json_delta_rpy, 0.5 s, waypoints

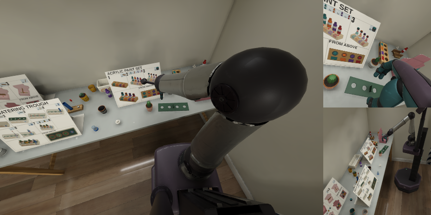R 471 110 1044, 1 4 -100, 96 -29 0, 52, tips 15 13 124, 24 78 125, 6 82 125, -10 40 66, -21 39 59. Base. Camera 11 150 1589, 55 -4 -84, -6 -100 0

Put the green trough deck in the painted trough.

{"arm": {"position": {"x": 17.8, "y": -33.6, "z": -55.3}, "rotation": {"roll": 3.0, "pitch": -0.9, "yaw": -25.0}, "grip": 0.28, "thumb": {"thumb_x": 0.0, "thumb_y": 12.3, "thumb_z": 0.1}, "index": {"index_x": 0.0, "index_y": -11.9, "index_z": 0.1}, "middle": {"middle_x": 0.0, "middle_y": -15.6, "middle_z": 0.1}, "ring": {"ring_x": -0.1, "ring_y": 0.7, "ring_z": -0.1}, "little": {"little_x": 0.3, "little_y": 0.0, "little_z": -0.1}}}
